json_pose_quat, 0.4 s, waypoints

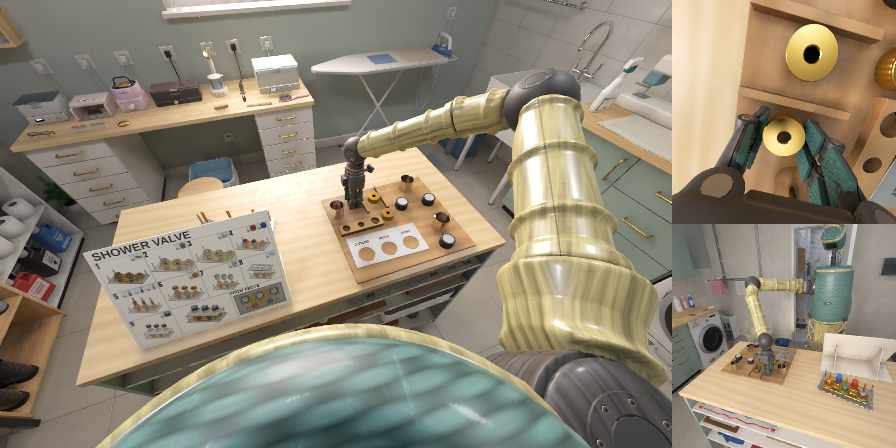R 804 -286 891, -1 0 -100, -100 0 1, 46. Base. Head -16 50. Camera 124 -22 1615, 61 -17 -77, -27 -96 0
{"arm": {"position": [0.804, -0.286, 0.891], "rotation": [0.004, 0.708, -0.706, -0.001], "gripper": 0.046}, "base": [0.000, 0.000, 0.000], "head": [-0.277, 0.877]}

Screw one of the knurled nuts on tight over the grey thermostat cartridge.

{"arm": {"position": [0.804, -0.268, 0.952], "rotation": [0.003, 0.734, -0.679, -0.001], "gripper": 0.038}}
